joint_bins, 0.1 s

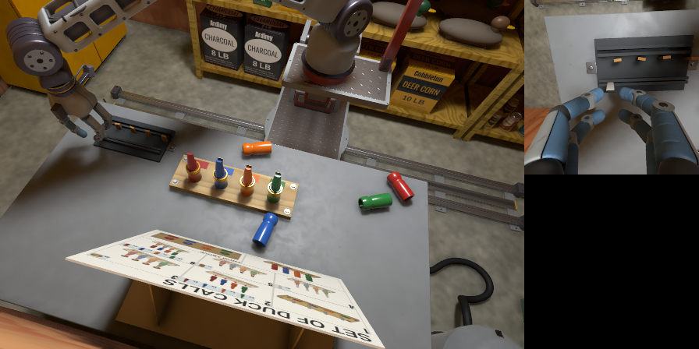R joints 46 56 54 -3 73 -134, 786 -530 940, -8 0 -100, 1 100 -1, 20, tips 18 -18 147, 18 18 146, -18 18 146, -18 -18 146. Torso joints 399. Camera 1188 -26 1583, -52 -8 -85, -26 96 6

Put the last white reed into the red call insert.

128 129 128 128 126 128 42 128 128 128 128 128 128 128 128 128 128 128 128 128
